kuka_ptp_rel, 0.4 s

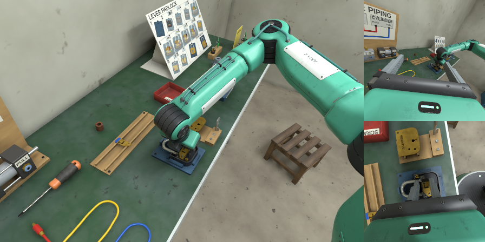R joints 94 62 -113 116 75 -98 -17, 468 -411 55, -14 -45 -88, -96 29 0, 27. L joints 26 16 -7 133 -109 70 -6, 507 69 316, 42 -90 -7, -89 -43 15, 110. Torso joints 593. Base. Camera 410 115 675, 10 -71 -70, -97 -21 7

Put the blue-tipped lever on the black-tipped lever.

R: PTP_REL {A1 3.24, A2 -0.79, A3 1.15, A4 -4.62, A5 -2.05, A6 8.61, A7 -30.43}
R: GRIP(30.0)
L: PTP_REL {A1 0.14, A2 -0.01, A3 -0.01, A4 -0.03, A5 0.00, A6 0.06, A7 0.11}
SET_torso({t1 -0.8})
